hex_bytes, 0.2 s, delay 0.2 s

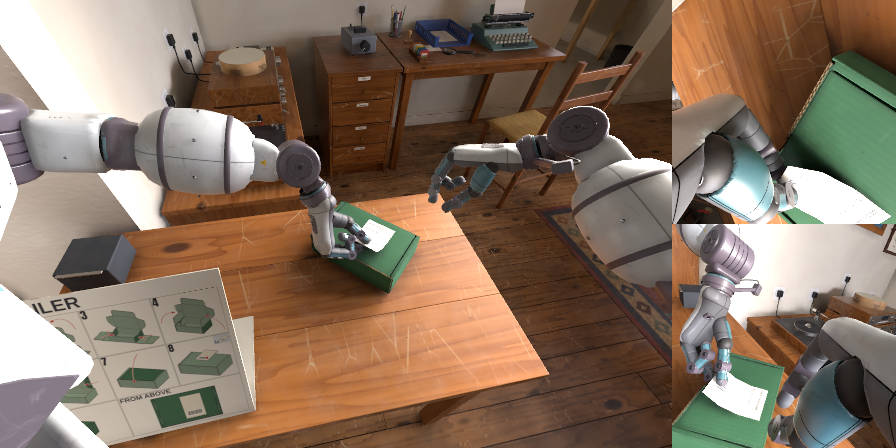R 234 456 475, -39 91 -15, -76 -23 61, 3, tips 22 42 153, 24 75 155, 9 55 93. L 63 555 431, 83 53 14, 33 -68 66, 0, tips 22 -50 153, 25 -66 154, 9 -56 79. Base. Head 29 49. Camera 1437, 0 75 66, 100 0 0

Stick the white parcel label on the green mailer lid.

827944964800800800FAE800800800800800800800800800800800800800800800FFF800800800800800800800800800800800800800800
